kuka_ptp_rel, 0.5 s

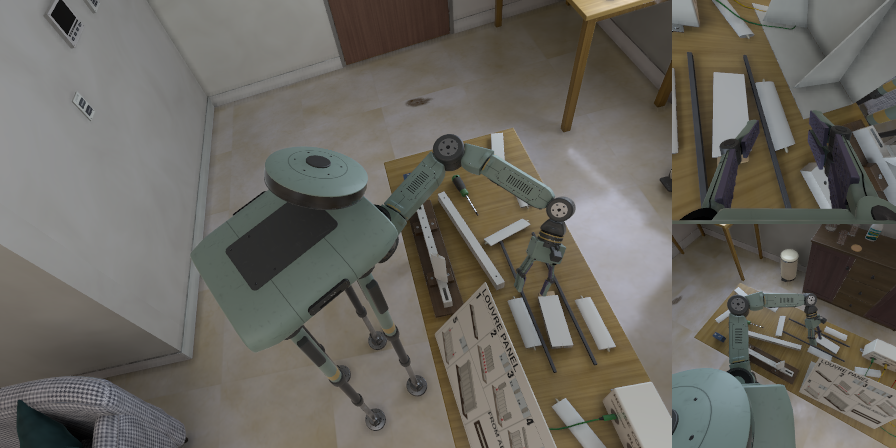R joints -9 107 99 95 26 73 61, 482 -390 905, -69 -25 -68, -60 72 34, 63. Torso joints 612. Base. Camera -79 -699 2170, 18 59 -79, 77 -58 -26

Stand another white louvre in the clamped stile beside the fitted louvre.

PTP_REL {A1 23.89, A2 3.03, A3 4.54, A4 -19.78, A5 22.54, A6 5.70, A7 -19.80}
SET_torso({t1 0.9})
